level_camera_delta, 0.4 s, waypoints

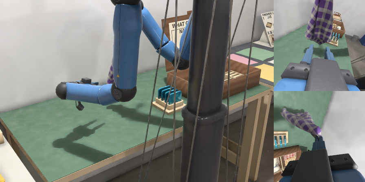R -88 468 1628, -34 81 48, -79 -52 31, 2. L -188 668 1493, 60 25 76, 78 0 -62, 41. Base. Camera 1678, 0 42 91, 100 1 0

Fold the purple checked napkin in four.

R496500506488526516501 L515500493501489500497 B500500500
